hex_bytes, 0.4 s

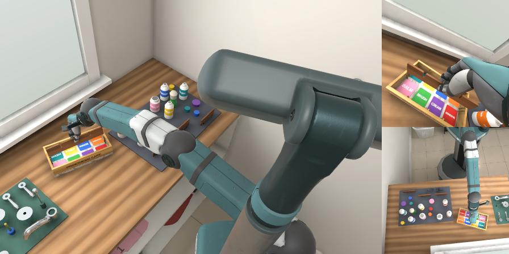R -340 914 714, -13 97 -20, -55 10 83, 2, tips 15 38 124, 24 55 125, 7 55 125. Base. Camera 1013, 8 75 66, 99 -11 0

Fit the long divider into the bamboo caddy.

7DC80C8A67D381280CFFF800800800800800800800800800800800800
